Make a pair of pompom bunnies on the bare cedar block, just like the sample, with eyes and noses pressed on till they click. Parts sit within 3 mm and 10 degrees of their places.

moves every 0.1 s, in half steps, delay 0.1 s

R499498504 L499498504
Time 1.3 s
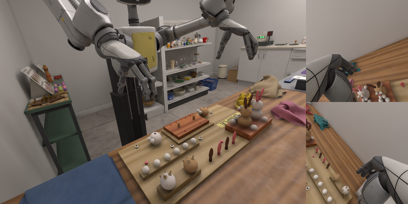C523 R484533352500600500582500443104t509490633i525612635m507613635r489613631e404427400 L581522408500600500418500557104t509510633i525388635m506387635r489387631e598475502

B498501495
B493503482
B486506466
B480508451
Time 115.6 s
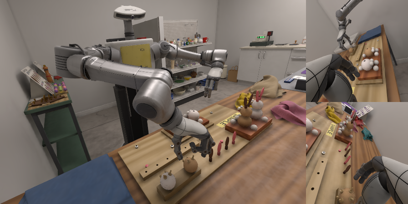C523 R522583340500600500599500515057t513514634i526588635m507588635r489543571e427510380 L572575445484598489540517590064t512489634i525409635m507409635r489457571e603545559

L544490542501472510500
L527492528502478508500
L514494514501486506500
L504496505502492501500
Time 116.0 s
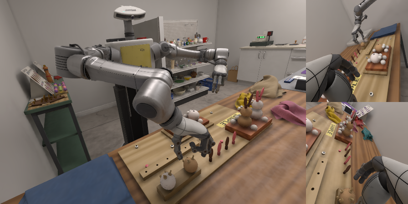C523 R522583340500600500599500515057t513514634i526588635m507588635r489543571e427510380 L583573455479597485518519596064t512489634i525409635m507409635r489457571e601539574

L499498502
hold
hold
hold
hold
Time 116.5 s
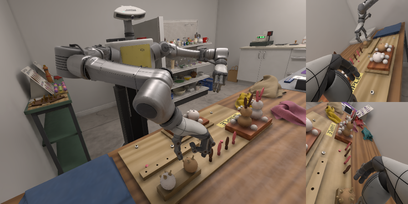C523 R522583340500600500599500515057t513514634i526588635m507588635r489543571e427510380 L583573455479597485516518597064t512489634i525409635m507409635r489457571e601539574

L496498499
R496498499e508498503
L496498499
hold
hold
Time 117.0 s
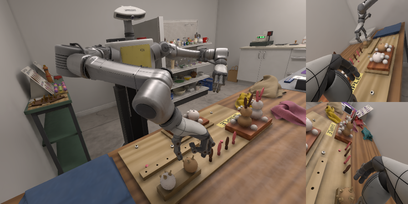C523 R522583339500600500599500515057t513514634i526588635m507588635r489543571e428509380 L583573455479597485516518597064t512489634i525409635m507409635r489457571e601539574

hold
R496506502
R496514502
R497526501
R497536501498498499500
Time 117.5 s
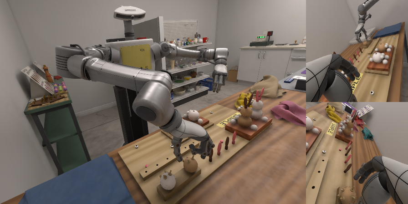C523 R522586339500600500599500516057t513514634i526588635m507588635r489543571e428511380 L583573455479597485516518597064t512489634i525409635m507409635r489457571e601539574

R496536502
R496528502t500502500i500498500m500498500
R499518502501500498500t501505500i500495500m500495500
R499510502i500495500m500495500
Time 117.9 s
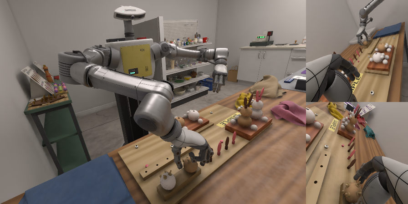C523 R522593339500600500599500516055t513515634i526586635m507587635r489543571e428515380 L583573455479597485516518597064t512489634i525409635m507409635r489457571e601539574

Rt501504500i500495500m500495500
Rt501504500i500495500m500495500
Ri500495500m500495500
Rt501503500i500495500m500495500
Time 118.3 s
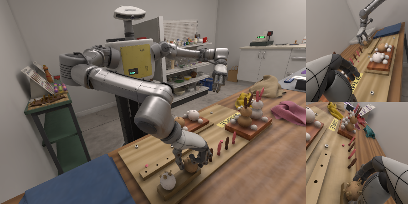C523 R522594340501600500599499516043t514521634i526579635m507580635r489543571e429516380 L583573455479597485516518597064t512489634i525409635m507409635r489457571e601539574

Rt500499500i500498500m500495500
Rt500503500m500499500
R496494502t501509499i499498499m500498499r500501497
R496488502t501511498i499497499r500500497
R499478502t501510498i499495499m500496498r500500497
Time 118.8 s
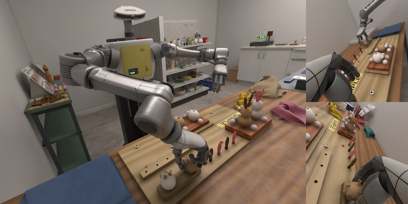C523 R522593340501600500599499516041t514521634i526578635m507578636r489543570e429516380 L583573455479597485516518597064t512489634i525409635m507409635r489457571e601539574

R499468502t500508499m500495499r500500497e507482500
R498460503t500508499i500494499m500495499r500500497
R497454508t500508499r500500497
R498442518t500509499r500501497
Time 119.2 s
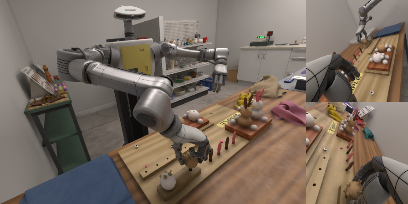C523 R522586340501600500599499516039t514522634i526577635m507577635r489543566e427510380 L583573455479597485516518597064t512489634i525409635m507409635r489457571e601539574

R497434529
R495434550t500509499r500501497e477448502
R497442570t500509499e475440505
R498456585500498500500t500509499r500501498
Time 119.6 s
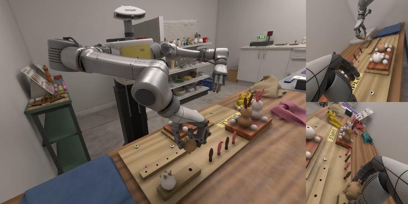C523 R522573348501600500599499516039t514522634i526577635m507577635r489545562e421498380 L583573455479597485516518597064t512489634i525409635m507409635r489457571e601539574

R497474594t500509499
R496488599t500509499i499496500r500502499
R497494602t500509499e493458510 L497498501
R497498602t500509498e499456512
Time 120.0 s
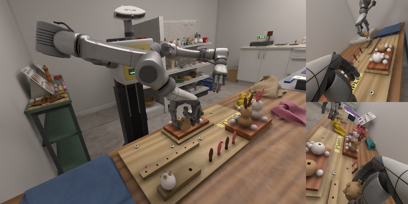C523 R522569365501600499599499517039t514522634i526577635m507577635r489546560e417491382 L583573455479597485516518597064t512489634i525409635m507409635r489457571e601539574

R497502602e507460512
R498508600
R498512597501498498500
R496518582
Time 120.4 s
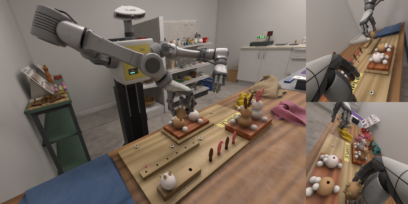C523 R522570389501600499598499517039t514522634i526577636m507577635r489547560e418481385 L583573455479597485516518597064t512489634i525409635m507409635r489457571e601539574

R497522563t500509499
R497518537t500509499
R498512518t500509499
Rt500509499
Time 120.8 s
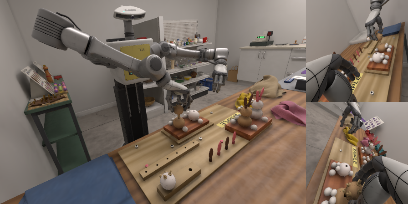C523 R522574400501600499598499518039t514522634i526577636m507577635r489547560e418486383 L583573455479597485516518597064t512489634i525409635m507409635r489457571e601539574

R496500502501500498500t500509499
R497498501t500509499
Rt500509498
Rt500509498
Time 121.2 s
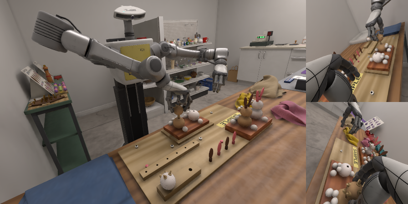C523 R522574401502600500598498518039t514522634i526577636m507577635r489547560e417486383 L583573455479597485516518597064t512489634i525409635m507409635r489457571e601539574

Rt500509498
Rt500509499
Rt500509499
R497500501502500501500t500509499
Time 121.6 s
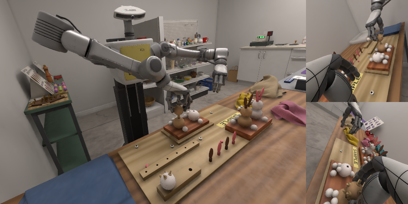C523 R522574401502600500598498518039t514522634i526577636m507577635r489547560e417486383 L583573455479597485516518597064t512489634i525409635m507409635r489457571e601539574

Rt500509499
R497502501502500501500t500509499
R497504501502500501500t500509498i500495499
R497504501t500509498
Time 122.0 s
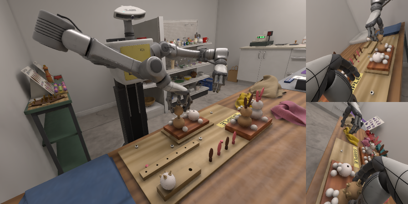C523 R522575401501600502598499518039t514522634i526577636m507577635r489547560e418486383 L583573455479597485516518597064t512489634i525409635m507409635r489457571e601539574

R497506501t500509498
R497506501t500509499
R497506501t500509499
Rt500509499
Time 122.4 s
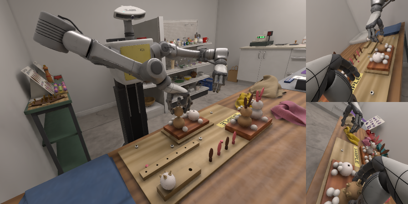C523 R522576401501600502598499518039t514522634i526577636m507577635r489547560e419487383 L583573455479597485516518597064t512489634i525409635m507409635r489457571e601539574

Rt500509498i499496499
Rt500509498
Rt500509498
Rt500509499
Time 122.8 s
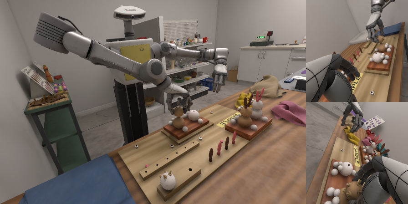C523 R522576401501600502598499518039t514522634i526577635m507577635r489547560e418487383 L583573455479597485516518597064t512489634i525409635m507409635r489457571e601539574

R496500502t500509499
R496504502t500509499
R496508502498502499500t500509499
R497510501t500509498
R497510501499502497500t500505499i500498499m500498499
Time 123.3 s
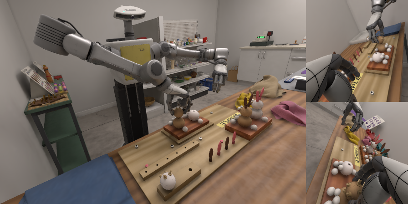C523 R522578401501600501599499517039t514522634i526577635m507577635r489547560e418489382 L583573455479597485516518597064t512489634i525409635m507409635r489457571e601539574

R497506501t500499500i500499500m500499500
Ri500501500m500501500
R496500502
R498494503t500499500i500502500m500501500
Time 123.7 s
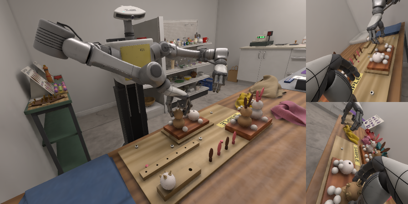C523 R522579401502600501599498516042t514520634i526578635m507578636r489547560e417491382 L583573455479597485516518597064t512489634i525409635m507409635r489457571e601539574

R497486501m500502500
R497474501t500497500i500503500m500503500
R496462502t499494500i500507500m500507500r500498504
R497458501500502500500i500508500m500508500r500499505e502458511
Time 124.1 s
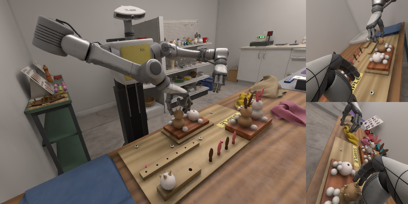C523 R522576401502600501599498516047t513518634i526581635m507581636r489547560e417489382 L583573455479597485516518597064t512489634i525409635m507409635r489457571e601539574

R497462498500508500500r500499506
R494474494500516500500t500499500m500502500r500499506
R492490490502526501500r500499505
R493502486502532501500r500499504
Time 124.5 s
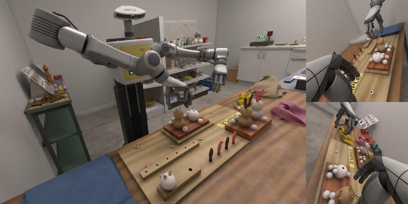C523 R521569400502600501600498508058t513514634i526588635m507588636r489545568e415484384 L583573455479597485516518597064t512489634i525409635m507409635r489457571e601539574

R493508481500534500500r500499502
R492508476500536500500
R488508471500538500500
R487508465500538500500
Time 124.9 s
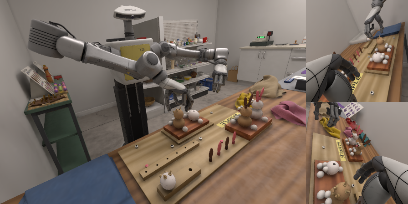C523 R520571395501600501598499481058t513514634i526588635m507588636r489544571e412491382 L583573455479597485516518597064t512489634i525409635m507409635r489457571e601539574

R488508461498536499500
R486508457497536501500e501512498
R483506453499536502500
R485506451500536500500
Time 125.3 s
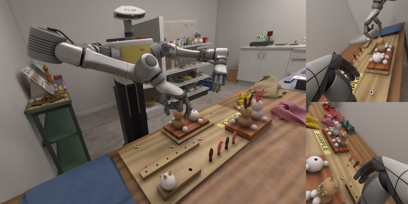C523 R518573386501600501589499455058t513514634i526588635m507588636r489544571e410495381 L583573455479597485516518597064t512489634i525409635m507409635r489457571e601539574

R484506448500536500500
R483506446500536500500
R483506443499536502500
R483506443499536502500
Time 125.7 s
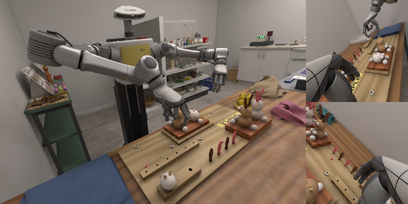C523 R514574372501600501572500430058t513514634i526588635m507588636r489544571e409498381 L583573455479597485516518597064t512489634i525409635m507409635r489457571e601539574

R483506443499536502500
R483506443500536500500e513502499
R483506443498538499500
R481506442497538501500
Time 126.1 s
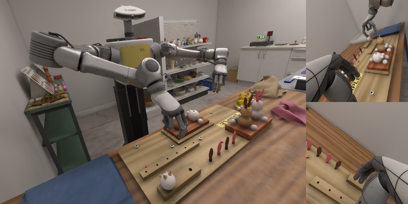C523 R511576360501600501550500413058t513514634i526588635m507588636r489544571e411499380 L583573455479597485516518597064t512489634i525409635m507409635r489457571e601539574

R483506443499536502500
R482506444499536502500
R483506446499536502500
R485504447500536500500
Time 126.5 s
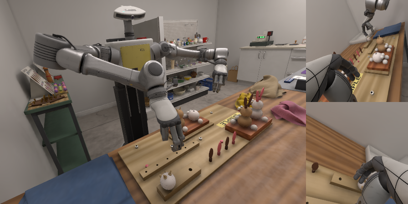C523 R508578349501600501528501404058t513514634i526588635m507588636r489544571e413500380 L583573455479597485516518597064t512489634i525409635m507409635r489457571e601539574

R486502449498536499500e527506499
R485502451497536501500e532506500
R485502454499538502500e536508500
R488502461499538502500e538508501
